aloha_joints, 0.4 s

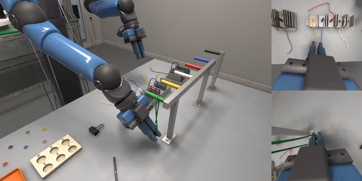R joints -8 15 58 10 -34 12, 640 -120 42, 62 18 -76, -9 -95 -29, 8. L joints -12 -24 123 0 -72 0, 380 152 147, 45 -9 -89, -21 -98 0, 12. Torso joints 816. Base. Camera 799 -399 424, -52 64 -56, 78 63 -1
[-0.211, -0.420, 2.147, -0.002, -1.253, -0.001, 0.13, -0.133, 0.270, 1.008, 0.168, -0.587, 0.217, 0.09, 0.816, 0.000, 0.000, 0.000]

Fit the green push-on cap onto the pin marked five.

[-0.213, -0.423, 2.149, -0.003, -1.252, 0.001, 0.12, -0.131, 0.210, 1.108, 0.156, -0.627, 0.226, 0.00, 0.816, 0.000, 0.000, 0.000]
